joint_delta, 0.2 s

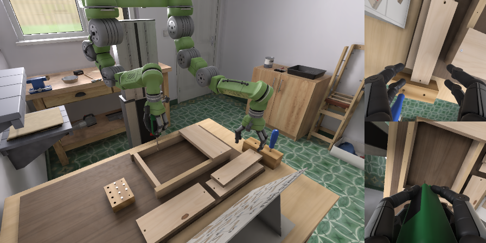R joints -15 -57 96 70 53 -139 49, 366 -128 226, 0 -2 -100, 95 32 -1, 19, tips 20 -16 144, 18 18 146, -18 16 145, -18 -17 145. L joints 3 26 30 43 43 -122 59, 623 220 159, 0 -1 -100, -94 -33 0, 86, tips 18 51 147, 18 -51 147, -18 -50 147, -18 51 146. Torso joints 829. Base. Camera 1035 -423 700, -72 47 -52, 55 83 -1

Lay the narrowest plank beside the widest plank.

R500499502500501499501485t498536476i500447457m500449458r504552458 L466518428494445596380501t500500500i500500500m500500500r500500500 B500500500
